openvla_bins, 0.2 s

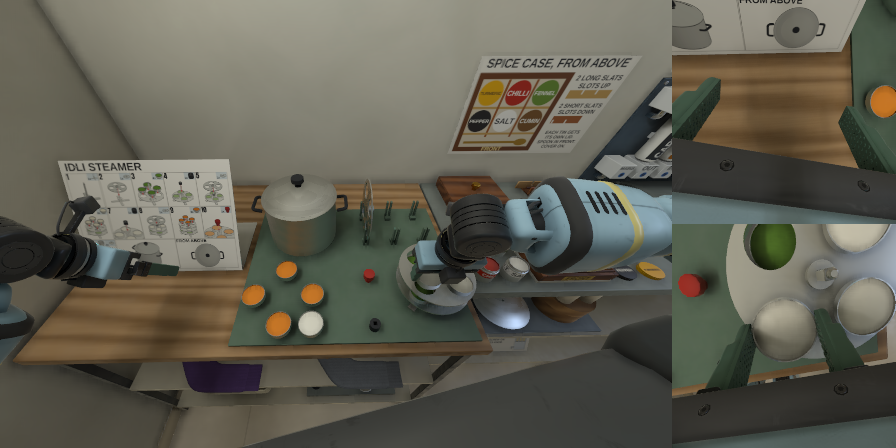R 204 110 521, 0 52 86, 100 -1 1, 55. L -390 84 494, 12 26 96, 97 16 -17, 110. Base. Head -12 45. Camera 571, 0 -71 -71

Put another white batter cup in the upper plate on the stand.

129 129 128 128 128 128 103 128 128 128 128 128 128 255 128 128 128 128 128
